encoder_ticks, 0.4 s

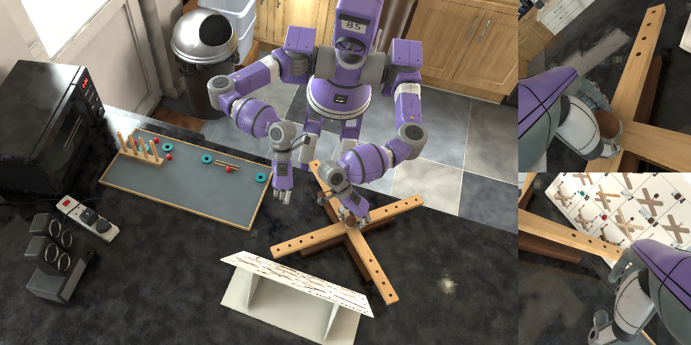R joints 110 51 -80 112 63 -74 53, 538 -152 133, 0 0 -100, 99 17 0, 28, tips 16 18 107, 16 76 107, 6 44 74, -10 40 66. L joints 111 9 -89 69 62 -115 130, 578 77 92, 0 -1 -100, -23 -97 1, 37, tips 15 -21 125, 24 -73 125, 6 -73 125, -10 -40 66. Torso joints 462. Base. Camera 1289 -107 1345, -56 -10 -82, -18 98 1
3297,2633,1134,3320,2761,1204,2646,28,16,18,107,16,76,107,6,44,74,-10,40,66,3315,2154,1031,2829,2751,739,3522,37,15,-21,125,24,-73,125,6,-73,125,-10,-40,66,462,0,0,2048

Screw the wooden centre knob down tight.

3298,2634,1135,3321,2762,1204,2646,27,16,17,107,16,76,107,6,44,74,-10,41,65,3375,2057,905,2613,2951,736,3688,24,16,-34,122,23,-65,124,6,-65,124,-10,-40,65,461,0,0,2048
